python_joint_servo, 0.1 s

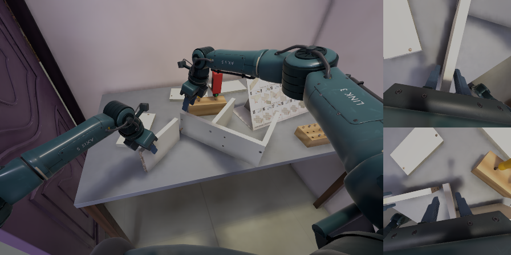R joints 92 29 -107 52 -74 62 -16, 661 -241 169, 24 17 -96, 58 -81 0, 40. L joints 67 6 -76 65 -116 70 3, 559 -51 96, 20 -27 -94, -81 -59 0, 34. Torso joints 406. Base. Head -22 42. Camera 107 -31 580, 69 -28 -67, -37 -93 0
right.servo_j([1.601, 0.514, -1.860, 0.906, -1.293, 1.085, -0.279])
right.gripper.move(0.040)
left.servo_j([1.164, 0.113, -1.330, 1.143, -2.029, 1.228, 0.046])
left.gripper.move(0.034)
torso.move(0.406)
base.move(0.000, 0.000, 0.000)
head.move(-0.382, 0.733)

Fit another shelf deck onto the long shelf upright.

right.servo_j([1.602, 0.513, -1.860, 0.906, -1.294, 1.085, -0.278])
left.servo_j([1.145, 0.142, -1.325, 1.184, -2.045, 1.189, 0.056])
